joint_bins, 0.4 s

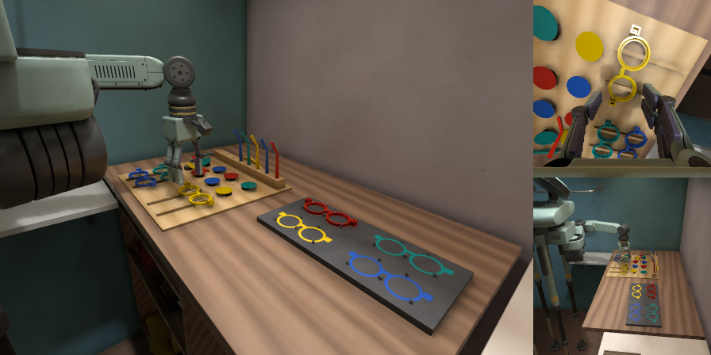R joints -102 100 82 128 77 91 51, 523 227 870, 0 0 -100, -97 -23 0, 64. Torso joints 619. Base. Camera 207 -403 1135, 64 67 -37, 73 -68 3

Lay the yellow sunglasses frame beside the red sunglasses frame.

128 124 137 131 137 123 126 136 128 128 128 128
